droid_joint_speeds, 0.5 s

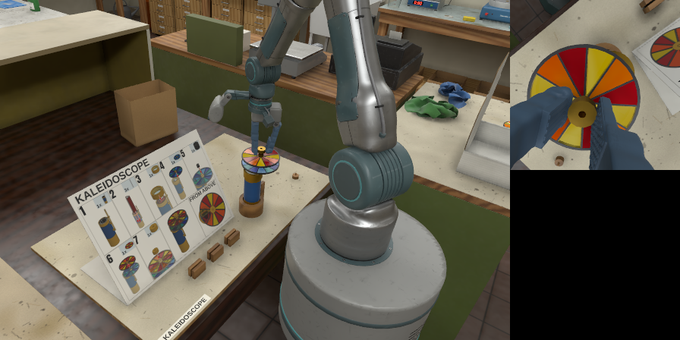R joints 17 22 125 1 33 27, 442 -125 229, 0 1 -100, 71 71 1, 23. Torso joints 265. Camera -224 640 849, 54 -62 -57, -73 -68 5

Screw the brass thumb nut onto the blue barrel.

[0.02, 0.01, -0.02, 0.00, 0.01, 0.76, 0.78, 0.000]
